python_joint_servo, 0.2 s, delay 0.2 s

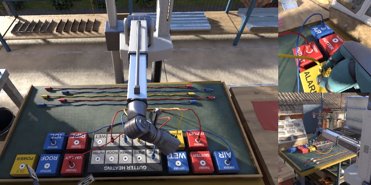R joints 4 93 260 46 -93 -29, 759 110 78, -50 39 -77, 72 68 -13, 0, tips 16 38 122, 16 61 122, 7 32 70, -8 29 63, -17 31 56. Torso joints 575. Base. Camera 1138 -63 849, -64 4 -77, 6 100 0
arm.servo_j([0.073, 1.627, 0.260, 0.809, -1.628, -0.502])
arm.gripper.move(0.000)
arm.move_thumb(0.016, 0.038, 0.122)
arm.move_index(0.016, 0.061, 0.122)
arm.move_middle(0.007, 0.032, 0.070)
arm.move_ring(-0.008, 0.029, 0.063)
arm.move_little(-0.017, 0.031, 0.056)
torso.move(0.575)
base.move(0.000, 0.000, 0.000)

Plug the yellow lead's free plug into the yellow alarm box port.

arm.servo_j([0.021, 1.676, 0.228, 0.607, -1.500, -0.620])
arm.gripper.move(0.001)
arm.move_thumb(0.016, 0.052, 0.117)
arm.move_index(0.019, 0.046, 0.118)
arm.move_ring(-0.008, 0.028, 0.062)
arm.move_little(-0.017, 0.031, 0.057)
